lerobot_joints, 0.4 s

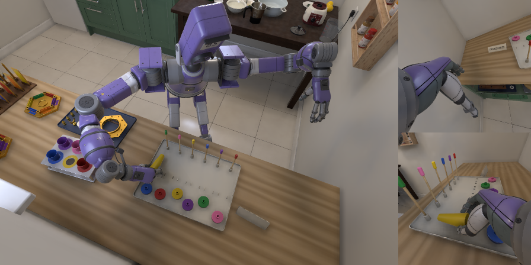R joints 122 61 -98 82 141 -73 -39, 482 -221 53, -53 30 -79, 50 87 -1, 34, tips 15 22 124, 24 69 125, 6 72 125, -10 42 56. L joints 137 91 -55 106 93 -99 16, 413 440 300, 0 0 -100, -100 0 0, 96, tips 15 12 123, 21 -106 124, 4 -106 125, -13 -107 122. Torso joints 263. Base. Camera 904 -128 944, -55 13 -83, 15 99 5
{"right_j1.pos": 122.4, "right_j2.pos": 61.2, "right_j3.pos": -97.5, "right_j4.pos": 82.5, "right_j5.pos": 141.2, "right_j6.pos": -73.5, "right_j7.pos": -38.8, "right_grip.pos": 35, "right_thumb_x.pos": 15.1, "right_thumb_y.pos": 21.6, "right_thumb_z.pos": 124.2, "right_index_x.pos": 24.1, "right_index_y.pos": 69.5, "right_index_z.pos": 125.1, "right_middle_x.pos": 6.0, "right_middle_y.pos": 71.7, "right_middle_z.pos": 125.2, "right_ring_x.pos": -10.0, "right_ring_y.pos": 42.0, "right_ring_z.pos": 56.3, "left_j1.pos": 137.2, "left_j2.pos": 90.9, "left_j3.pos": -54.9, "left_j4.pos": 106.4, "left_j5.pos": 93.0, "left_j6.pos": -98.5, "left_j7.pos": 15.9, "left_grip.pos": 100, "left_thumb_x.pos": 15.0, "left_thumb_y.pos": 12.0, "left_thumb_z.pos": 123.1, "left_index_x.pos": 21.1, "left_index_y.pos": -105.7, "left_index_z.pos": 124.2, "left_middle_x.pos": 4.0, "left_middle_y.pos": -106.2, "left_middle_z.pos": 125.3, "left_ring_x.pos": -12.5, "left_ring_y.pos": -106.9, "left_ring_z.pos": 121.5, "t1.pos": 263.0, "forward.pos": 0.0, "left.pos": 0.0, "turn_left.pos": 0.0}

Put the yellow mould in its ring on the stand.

{"right_j1.pos": 135.4, "right_j2.pos": 66.9, "right_j3.pos": -95.7, "right_j4.pos": 91.4, "right_j5.pos": 133.8, "right_j6.pos": -77.1, "right_j7.pos": -21.8, "right_grip.pos": 20, "right_thumb_x.pos": 16.1, "right_thumb_y.pos": 33.1, "right_thumb_z.pos": 121.8, "right_index_x.pos": 23.5, "right_index_y.pos": 64.0, "right_index_z.pos": 124.0, "right_middle_x.pos": 5.8, "right_middle_y.pos": 64.9, "right_middle_z.pos": 123.2, "right_ring_x.pos": -10.0, "right_ring_y.pos": 42.3, "right_ring_z.pos": 56.1, "left_j1.pos": 136.8, "left_j2.pos": 91.3, "left_j3.pos": -55.3, "left_j4.pos": 106.8, "left_j5.pos": 93.0, "left_j6.pos": -97.8, "left_j7.pos": 15.9, "left_grip.pos": 100, "left_thumb_x.pos": 15.0, "left_thumb_y.pos": 12.0, "left_thumb_z.pos": 123.1, "left_index_x.pos": 21.1, "left_index_y.pos": -105.7, "left_index_z.pos": 124.2, "left_middle_x.pos": 4.0, "left_middle_y.pos": -106.2, "left_middle_z.pos": 125.3, "left_ring_x.pos": -12.5, "left_ring_y.pos": -106.9, "left_ring_z.pos": 121.5, "t1.pos": 266.1, "forward.pos": 0.0, "left.pos": 0.2, "turn_left.pos": 0.0}
